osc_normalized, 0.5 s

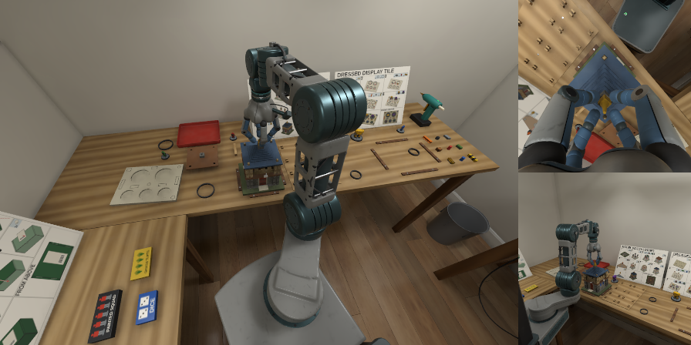R 513 -140 227, 0 0 -100, 31 95 0, 31, tips 0 -24 158, 25 0 157, 0 25 157, -25 0 157. Base. Camera 9 127 706, 57 -30 -76, -46 -89 0

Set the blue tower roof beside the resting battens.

[0.001, 0.001, -0.148, 0.000, 0.000, 0.000, 0.79, 0.000, 0.026, 0.001, -0.039, 0.000, 0.001, 0.000, -0.025, 0.000, 0.012, 0.000, -0.004, 0.000, 0.000, 0.000]
